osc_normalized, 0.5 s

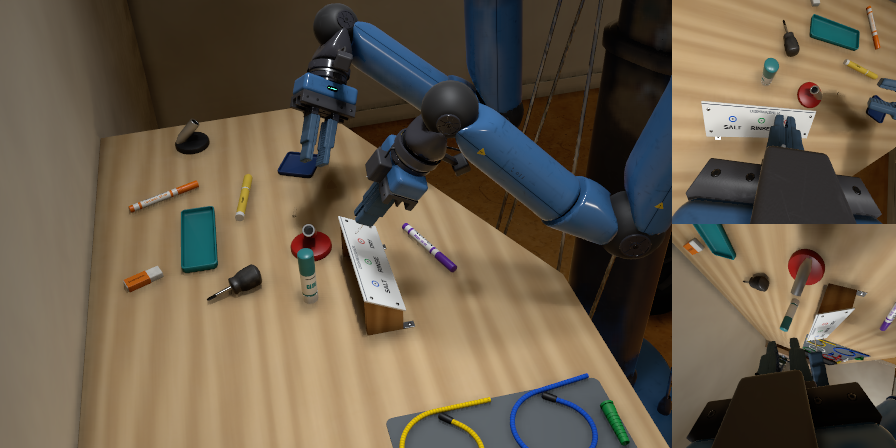R 392 -248 968, 62 50 -61, -79 36 -50, 18. L 401 -110 937, 35 -40 -84, -52 -83 18, 4. Base. Camera 958 630 1681, -43 -64 -63, -79 60 -7

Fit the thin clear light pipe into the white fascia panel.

[0.002, -0.001, 0.005, 0.000, 0.000, 0.000, 0.62, -0.017, 0.157, -0.139, 0.231, -0.104, 0.143, 1.00, 0.000, 0.000, 0.000]
